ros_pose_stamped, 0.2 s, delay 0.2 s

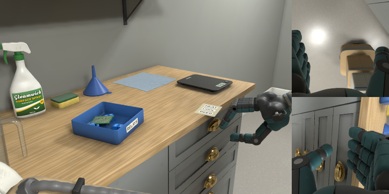R 237 -372 -20, 78 -27 -57, 46 -36 81, 34, tips 0 -32 180, 43 28 183, 14 28 183, -14 28 183, -43 28 183. L 653 242 -12, 0 0 -100, 0 -100 0, 156, tips 0 97 180, 43 -93 183, 14 -93 183, -14 -93 183, -43 -93 183. Camera 533 357 382, -2 -93 -36, -100 3 -3
right_pose: {position: {x: 0.2366, y: -0.3719, z: -0.0200}, orientation: {x: 0.767, y: 0.442, z: 0.307, w: 0.350}}
right_gripper: {position: 0.0342}
right_thumb: {thumb_x: 0.0000, thumb_y: -0.0318, thumb_z: 0.1802}
right_index: {index_x: 0.0427, index_y: 0.0282, index_z: 0.1833}
right_middle: {middle_x: 0.0142, middle_y: 0.0282, middle_z: 0.1833}
right_ring: {ring_x: -0.0142, ring_y: 0.0282, ring_z: 0.1833}
right_little: {little_x: -0.0427, little_y: 0.0282, little_z: 0.1833}
left_pose: {position: {x: 0.6532, y: 0.2422, z: -0.0120}, orientation: {x: -1.000, y: 0.000, z: 0.001, w: 0.000}}
left_gripper: {position: 0.1564}
left_thumb: {thumb_x: 0.0000, thumb_y: 0.0966, thumb_z: 0.1802}
left_index: {index_x: 0.0427, index_y: -0.0934, index_z: 0.1834}
left_middle: {middle_x: 0.0142, middle_y: -0.0934, middle_z: 0.1834}
left_ring: {ring_x: -0.0142, ring_y: -0.0934, ring_z: 0.1834}
left_little: {little_x: -0.0427, little_y: -0.0934, little_z: 0.1834}

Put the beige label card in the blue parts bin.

right_pose: {position: {x: 0.2378, y: -0.4072, z: 0.0032}, orientation: {x: 0.746, y: 0.419, z: 0.273, w: 0.440}}
right_gripper: {position: 0.0344}
right_thumb: {thumb_x: 0.0000, thumb_y: -0.0318, thumb_z: 0.1801}
right_index: {index_x: 0.0427, index_y: 0.0283, index_z: 0.1833}
right_middle: {middle_x: 0.0142, middle_y: 0.0283, middle_z: 0.1833}
right_ring: {ring_x: -0.0142, ring_y: 0.0283, ring_z: 0.1833}
right_little: {little_x: -0.0427, little_y: 0.0283, little_z: 0.1833}
left_pose: {position: {x: 0.6530, y: 0.2424, z: -0.0120}, orientation: {x: -1.000, y: 0.000, z: 0.001, w: 0.001}}
